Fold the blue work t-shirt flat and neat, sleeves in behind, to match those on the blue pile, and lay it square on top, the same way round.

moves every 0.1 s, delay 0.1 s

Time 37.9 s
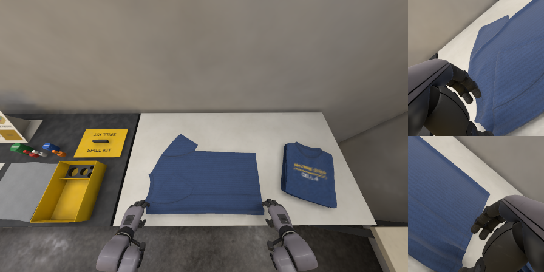C563 R578693245500600506498494600052t516513624i524581625m505580625r486581622l465581609e580618143 L426693242500600506502506400052t515487624i524420625m505419625r486419622l465419610e433620139 E500563

hold
R500500500
hold
R500500500t499502500i500498500m500499500r500498500l500498500 L500500501t500498500i500502500m500502500r500502500l500501500
R500500503t499505500i499495500m500495500r500495500l501495500 L501500505t500494500i500505500m500505500r500505500l501504500
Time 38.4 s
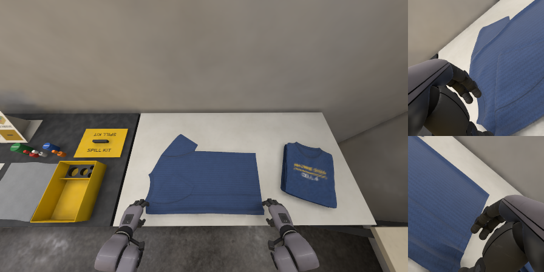C563 R578692246500600505498495600052t515513624i524581625m505580625r486581622l465581609e580618143 L426692243500600506502506400052t515487624i524420625m505420625r486419622l465419610e433620139 E500563

R500500506t500505500i499492500l501495500 L503500509
R501500509t500504500i500496500m500495500r500495500l501495500 L505500514t500496500i500504500m500505500r500505500l501504500
R501500511t500504500i500496500m500495500r500495500l501495500 L506500518499501500500t500496500i500504500m500505500r500505500l501504500
R501500515499500500500i500497500m500496500r500495500 L507500523t500501500i500499500m500499500l501504500
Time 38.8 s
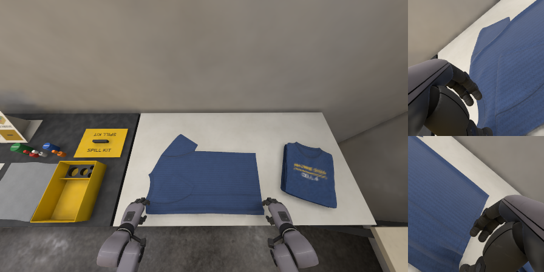C563 R578692248500600505498495600041t515518624i523574625m505575625r487576622l466575609e580620144 L427692246500600506502506400041t515481624i523425625m505425625r487425622l466423610e435624142 E500563

R501500518t500503500i500497500m500497500 L507500528t500490498i500505499m500502499
R502501520t500503500i500499500m500499500 L509500532499501500500t499500500i500501500m500502500l500501500
R502501522499500500500t501515497i499493499m500496499 L510500535t500497500m500501500l500501500
R502501525t500501500i500499500m500500501 L511500539499502500500t501485497i499507499m500505499
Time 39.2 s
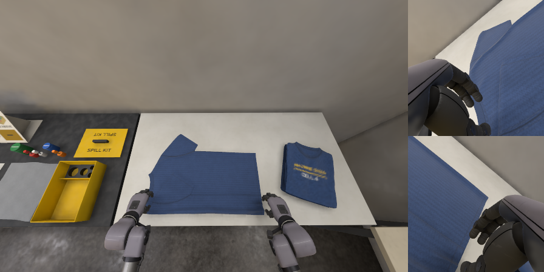C563 R578692255500600504498496600034t515522624i523571625m505571625r487571622l467572609e581626150 L430692257500600504500504400032t515476623i523428624m505428625r487428622l466427610e441634152 E500563

R502501526t501507499i500497500m500498500 L512500541t500501500i500501500m500501500
R501502526499500500500t500494501i500503501m500501500 L512500541t500505501i500499501m500500501
R501501526m500501500 L512501539500501500500m500498501
R501502527 L511501540499502500500
